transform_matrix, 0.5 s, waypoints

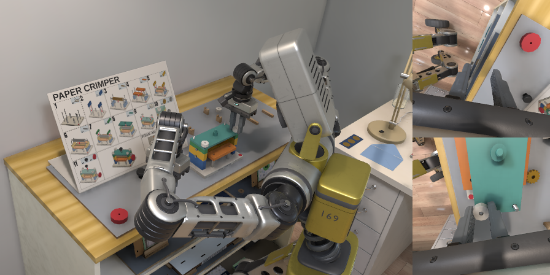R 337 -267 130, 0 0 -100, 98 -20 0, 22. L 359 184 170, 0 0 -100, 99 -14 0, 33. Base. Camera -97 1053 1016, 31 -77 -56, -89 -44 10
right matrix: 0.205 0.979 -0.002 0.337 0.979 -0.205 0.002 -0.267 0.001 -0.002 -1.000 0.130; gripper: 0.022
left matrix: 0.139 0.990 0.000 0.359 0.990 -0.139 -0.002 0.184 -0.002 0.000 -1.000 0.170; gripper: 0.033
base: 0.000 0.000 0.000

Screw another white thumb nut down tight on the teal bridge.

right matrix: 0.193 0.981 -0.002 0.337 0.981 -0.193 0.002 -0.267 0.002 -0.002 -1.000 0.130; gripper: 0.037
